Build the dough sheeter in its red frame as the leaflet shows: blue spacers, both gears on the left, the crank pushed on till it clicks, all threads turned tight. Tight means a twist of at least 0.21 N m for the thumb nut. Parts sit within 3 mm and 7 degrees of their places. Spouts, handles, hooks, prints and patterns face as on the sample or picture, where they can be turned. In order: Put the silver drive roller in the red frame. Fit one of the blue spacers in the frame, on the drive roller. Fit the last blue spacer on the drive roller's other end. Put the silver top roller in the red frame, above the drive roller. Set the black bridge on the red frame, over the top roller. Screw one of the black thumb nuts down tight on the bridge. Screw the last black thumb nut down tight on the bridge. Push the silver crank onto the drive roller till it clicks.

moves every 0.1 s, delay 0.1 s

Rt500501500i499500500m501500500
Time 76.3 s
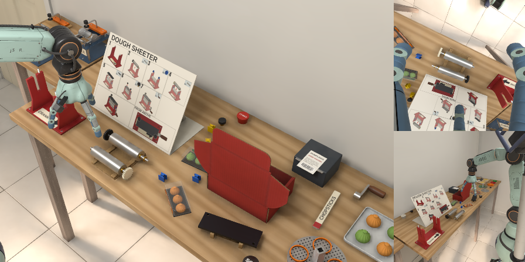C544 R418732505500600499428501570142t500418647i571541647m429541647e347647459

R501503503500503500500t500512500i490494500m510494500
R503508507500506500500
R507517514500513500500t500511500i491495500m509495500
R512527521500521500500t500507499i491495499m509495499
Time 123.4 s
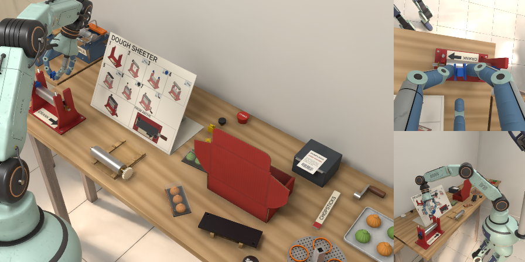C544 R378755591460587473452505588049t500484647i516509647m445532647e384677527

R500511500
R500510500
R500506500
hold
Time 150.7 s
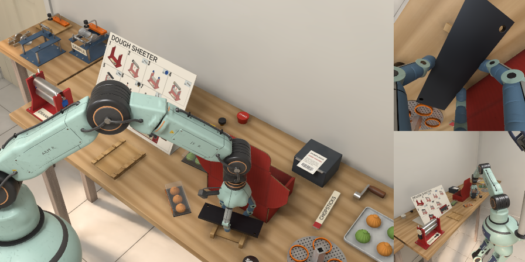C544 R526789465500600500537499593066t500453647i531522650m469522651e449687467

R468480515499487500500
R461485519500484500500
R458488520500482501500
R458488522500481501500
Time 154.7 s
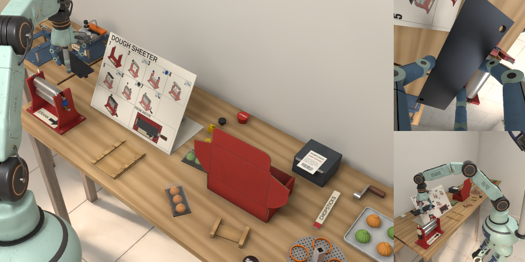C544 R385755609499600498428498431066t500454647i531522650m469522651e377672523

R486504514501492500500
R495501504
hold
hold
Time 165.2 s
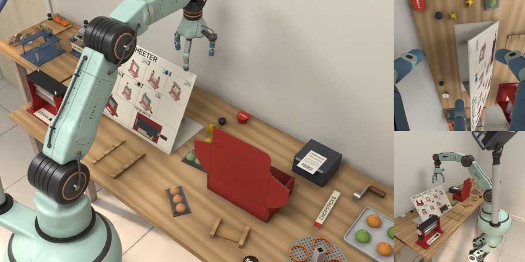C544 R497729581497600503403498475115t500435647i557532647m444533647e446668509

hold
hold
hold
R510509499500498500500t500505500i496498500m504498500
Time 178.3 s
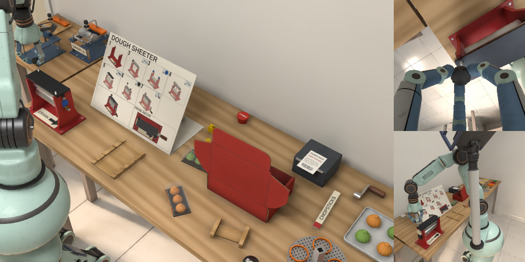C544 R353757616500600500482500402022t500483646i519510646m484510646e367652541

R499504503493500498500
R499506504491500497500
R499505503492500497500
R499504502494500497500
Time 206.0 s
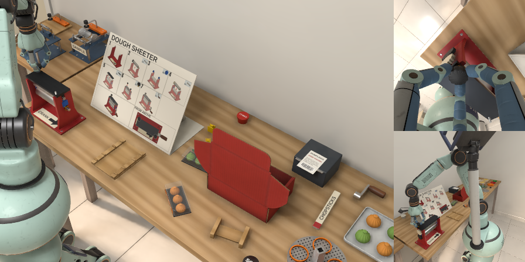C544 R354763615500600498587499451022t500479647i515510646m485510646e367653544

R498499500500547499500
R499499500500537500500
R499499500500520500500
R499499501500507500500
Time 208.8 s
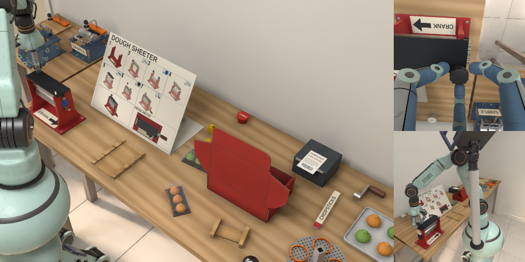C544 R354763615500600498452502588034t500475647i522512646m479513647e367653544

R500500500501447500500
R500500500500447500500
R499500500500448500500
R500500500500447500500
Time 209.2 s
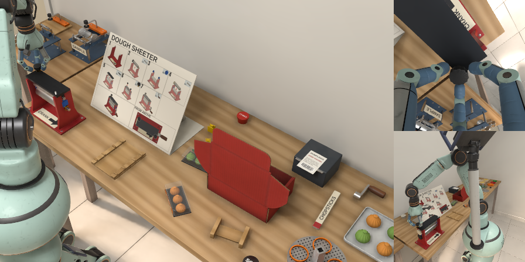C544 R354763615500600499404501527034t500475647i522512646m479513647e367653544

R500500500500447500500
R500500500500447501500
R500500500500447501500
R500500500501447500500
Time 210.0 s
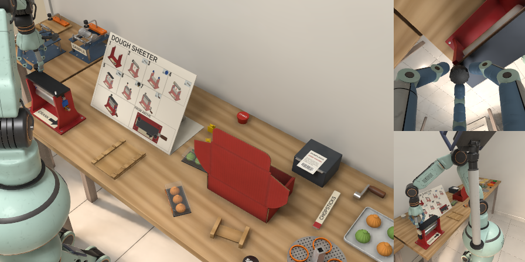C544 R354763615501600499467499405034t500475647i522512646m479513647e367653543

hold
R500500500500499500500
hold
Rt500506500i496498500m505497500
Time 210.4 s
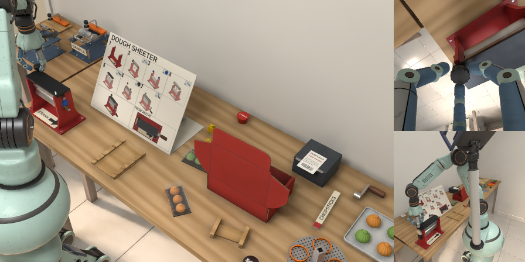C544 R354763615500600499480499402034t500475647i522512646m479513647e367653544

R500500500500501500500
Rm505497500
R500500500500503500500t500503500i500501500m505497500
R500500499500507500500t500505498i495497498m505497498
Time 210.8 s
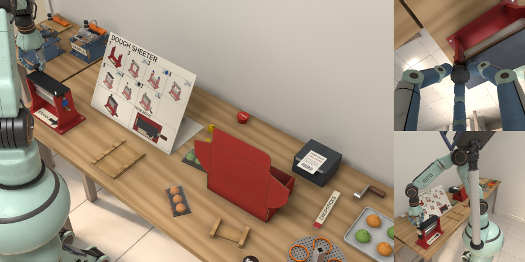C544 R354763615500600499478499402027t500479647i520511647m482511647e367653544

R500500499500517500500t500513494i485491492m515491491
R500500500500528500500t500517492i479488489m519488488
R501500500499538500500t500519491i478488488m520487487
R501500499499545500500t500516492i480490490m517488489
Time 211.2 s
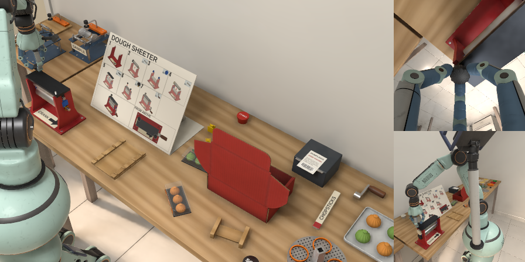C544 R354763615500600499449499414023t500481647i519510646m485510646e367653543

R500500499499548499500t500517492m518488489
R500500499499548499500t500519490i478488487m521487486
R500500499500548500500t500521489i476487485m523485484
R500500499500548500500t500522488i475486484m524485483
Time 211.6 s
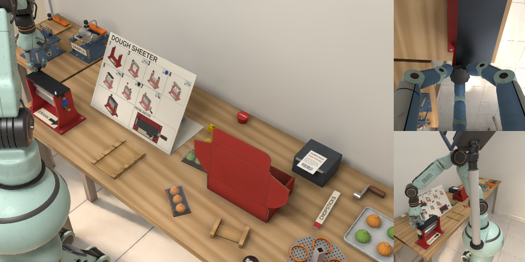C544 R354763615500600499405500469023t500481646i518510646m485510646e367653544

R500500499499548500500
R499500499499548500500
R499499499499549500500
R499499498499548500500
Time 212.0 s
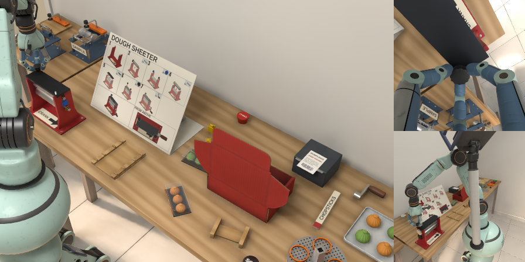C544 R354763615500600499408500540022t500481646i518510646m485510646e367653544

R499500499500549500500
R498500499500548500500
R498499499499549500500
R498500499499548500500
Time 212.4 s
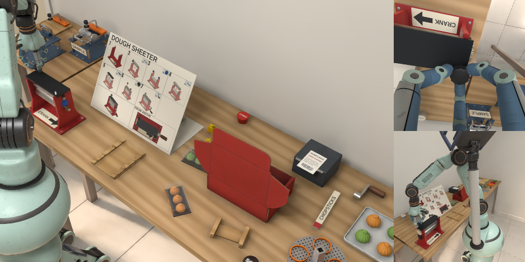C544 R354763615500600499458501591022t500481646i518510646m485510646e367653544

R498500499500541500500m523483484
R498499499500533500500
R498499500500519500500t500521489i473489484m521481484
R497500500500506500500
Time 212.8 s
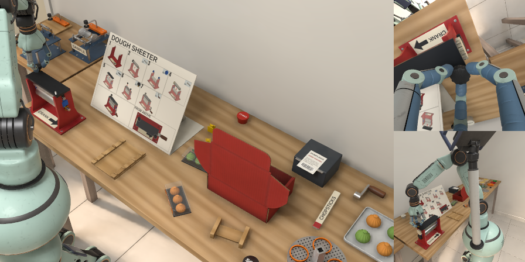C544 R354763615500600499513501599022t500481646i519508646m487511646e367653543

hold
hold
R498499500500515500500
R498499500500531500500
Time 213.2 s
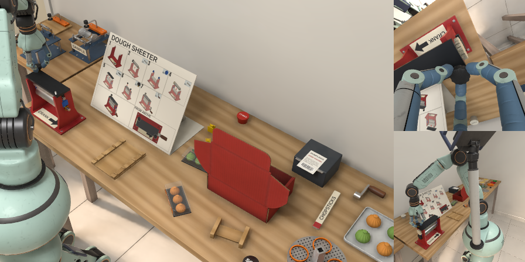C544 R354763615500600499517501598022t500481646i519508646m486511646e367653543

R498500500500536500500i472490484m520480484
R498500501500537500500
R498499501500537500500
R498499501500536500500
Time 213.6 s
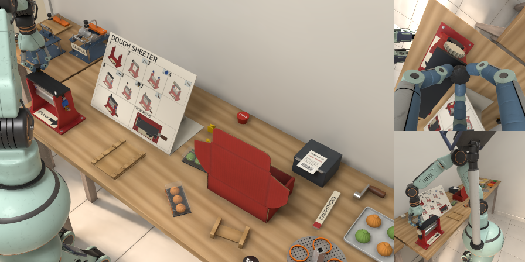C544 R354763615500600499565501576022t500481646i518509646m485510646e367653543

R498499501500536500500
R499499501500536500500
R499499501500536500500
R499499502500536500500i471491484m519479484
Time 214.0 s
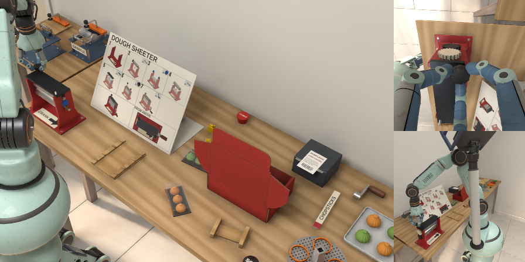C544 R354763615500600499595501532022t500481646i519508646m487511646e367653543

R499499502500532500500
R499499502500526500500i470494484m517476484
R500499502500515500500
R500499502t501521489i468496484m515474484
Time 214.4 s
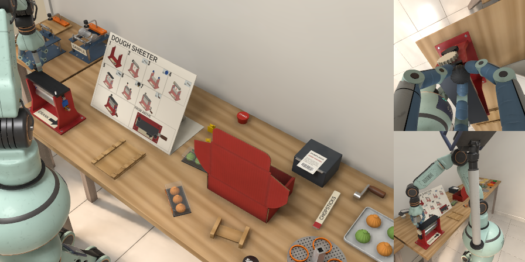C544 R354763615500600499600500491022t500481646i521506646m488513646e367653543

R500499502501502500500
Rt501521489i468498484m515473484
hold
R500499502500503500500t501521489i467498484m514472484
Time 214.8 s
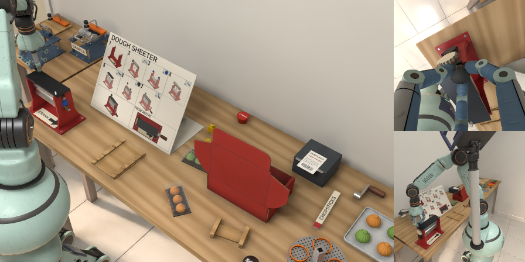C544 R354763615500600499599500490022t500481646i520506646m488513646e367653543

R500499502500512500500t501521489i467499484m514471484
R500499502500522500500t501521488i467499483
R500499502500527500500t501521488i467500483m513470483
R500499502500527500500t502521488i466500483
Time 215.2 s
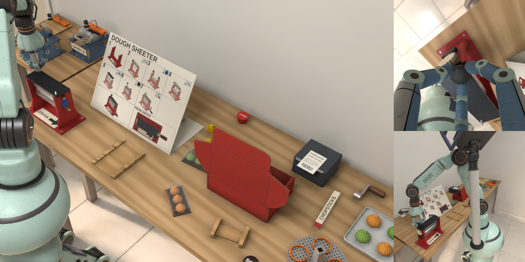C544 R354763615500600499595500470022t500481646i520506646m488513646e367653543

R500499501500524500500t502521489i466501484m514469483
R500499499500520500500t502521489i469503485m515468482
R500499499500512500500t502521489i469506485
Rt502521489
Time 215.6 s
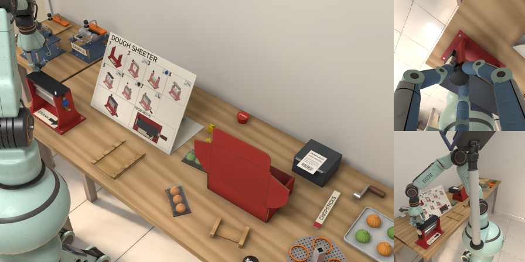C544 R354763615500600499582500443022t500482646i518503645m488516646e367653543

Rt502521489m514466482
Rt502521489
Rt501516492i475503489m513473487
Rt500506498i493500498m506493497
Rt500499500i501501500m499500500
Rt500497500i502502500m497501500
R500500499t500495500i503504500m494501500
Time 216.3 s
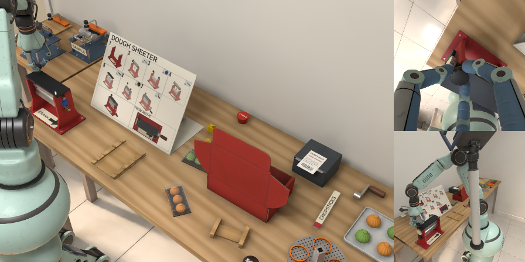C544 R354763615499600499581500441024t500481646i520502645m489518646e367653543

Rt500489499i508509500m487503500
Rt500489500i509511501m487500501
Rt500493500i505510501m490498501
Rt500498501i501506501
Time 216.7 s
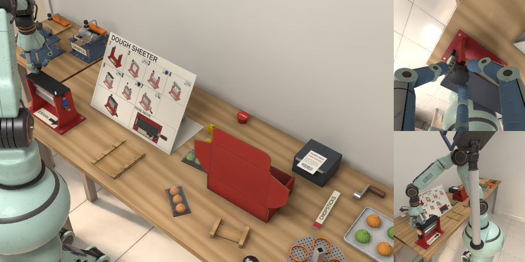C544 R354763615499600499581500441042t500471646i526509645m478519646e367653543

Rm498498500
Rm499499500
hold
Ri499500500m500499500
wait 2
R500490500
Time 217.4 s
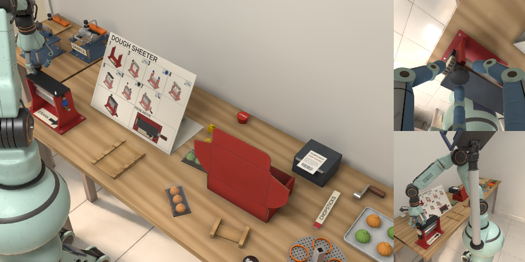C544 R354763615499600499581500441046t500469647i527515646m473516647e367653543

R501480501
R509477509500496500500
R519479520500492499500
R527486530501488499500
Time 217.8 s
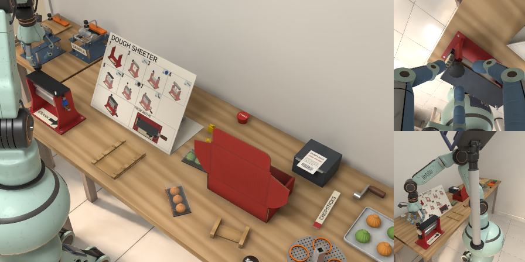C544 R357755618500600499583500444046t500469647i527515646m473515647e368652541

R533494536501485499500
R537500537501484499500
R538505537501484499500
R537509535502484499500
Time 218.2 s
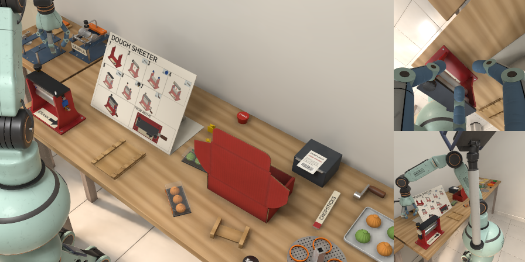C544 R371753633500600500593500463046t500469647i527515646m473515647e371656550

R538512534502484499500
R539515531501484498500
R539517529501484498500
R541519526502484499500
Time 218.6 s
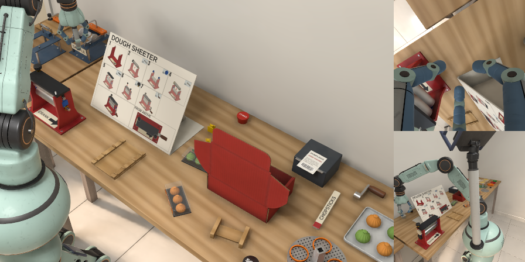C544 R388759647501600501599499487046t500469647i527515646m473515647e376666563

R542520523502485499500
R543520519502485498500
R544521516501484498500
R545521512501484498500
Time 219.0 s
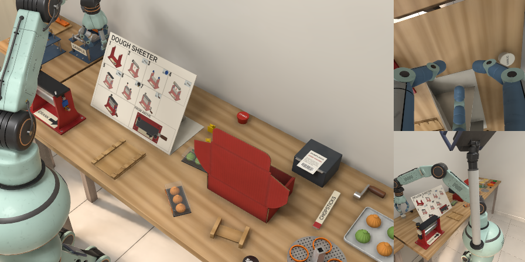C544 R407767656502600503599498511046t500469647i527515646m473515647e384677573

R546522509501484498500
R547520505502484498500
R548520502501484498500
R548519499501484498500
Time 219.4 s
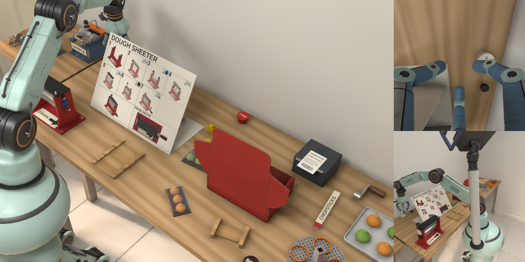C544 R427777660503600505594496535046t500469647i527515646m473515647e394688578

R549518497501484498500
R548516494501485498500
R549517492501485498500
R547515491501485498500
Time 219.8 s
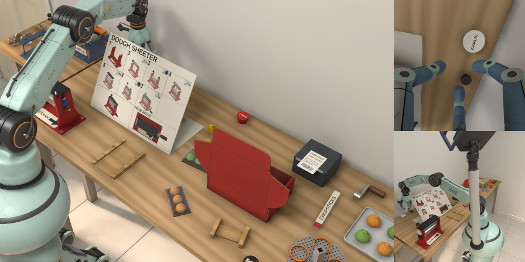C544 R449784658503600506583494556046t500469647i527515646m473515647e405698580

R542513491501486498500
R531509493500490498500
R520506495500494498500
R509503498500497499500
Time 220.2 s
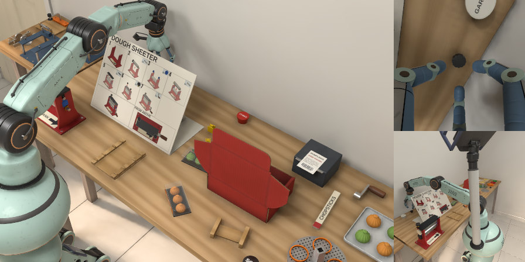C544 R465790654504600507571492570046t500469647i527515646m473515647e414708579

hold
hold
hold
R498507501499500500500
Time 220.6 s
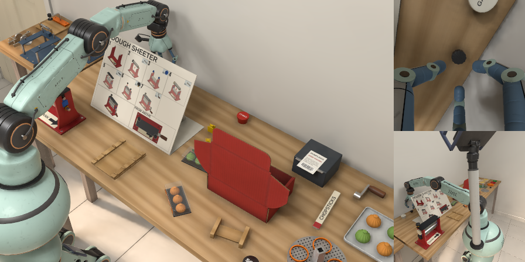C544 R466790654504600508570491571046t500469647i527515646m473515647e415709579

R497515502498500501500
R497522502498500502500
R498524502498499502500
R499520502
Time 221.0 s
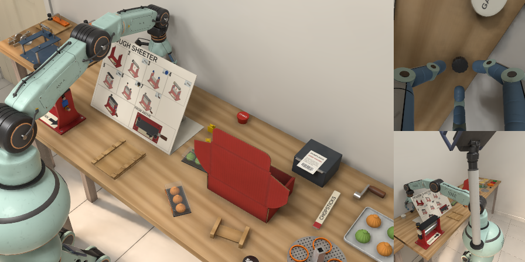C544 R465797654503600505570495571046t500469647i527515646m473515647e415715580

R500515502
R501509502
R501505501
R501503500
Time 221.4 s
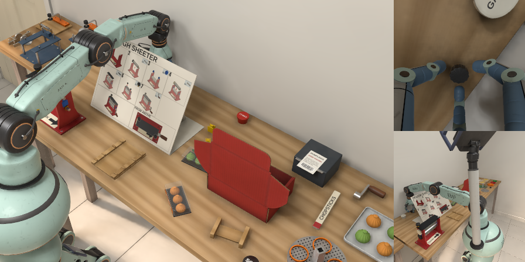C544 R465803655502600504570496572046t500469647i527515646m473515647e416721582

hold
R500500500
hold
Rt500506500i496498500m504498500
hold
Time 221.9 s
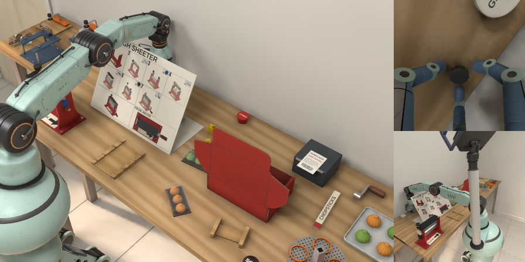C544 R465803655502600504570495572046t500469647i527515646m473515647e416722582

Rt500506500i496498500m504498500
Rt500506500i496498500m504497500
Rt500506500i496498500m504497500
Rt500506500i496498500m504497500
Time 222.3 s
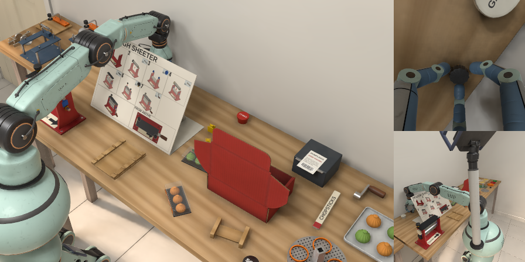C544 R465803655502600504570495572033t500477647i522513646m478513647e416722582

Rt500506500i496498500m505498500
Rt500506500i496498500m505498500
Rt500500499i501500500m505498500
Rt500508496i490494495m509494495
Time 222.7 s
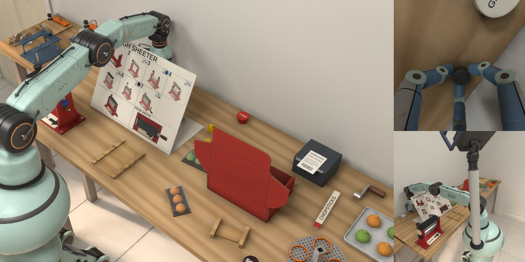C544 R465803655502600504570495572026t500482648i520512647m482511647e416722582

Rt500515492i480488489m518489489
Rt500517492i479488489m518489489
Ri481489490
hold
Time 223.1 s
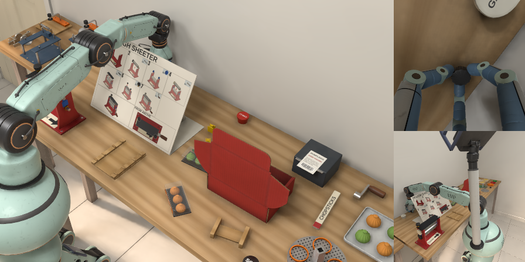C544 R465803655502600504570495572023t500483646i519511646m483510646e416722582

Rt500515493
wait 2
R499493499
R498484498
R495473498500498500500
R490466499499494500500
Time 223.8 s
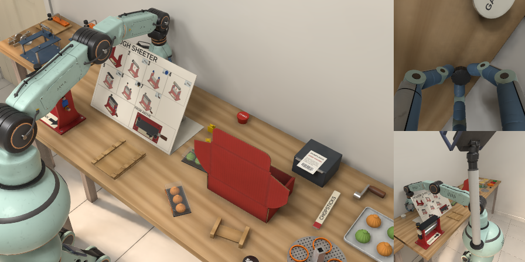C544 R465799654502600504569495572023t500483646i519511646m483510646e416719581

R478468504499485499500
R465474510499476499500
R455477513499468499500
R452479513499465499500
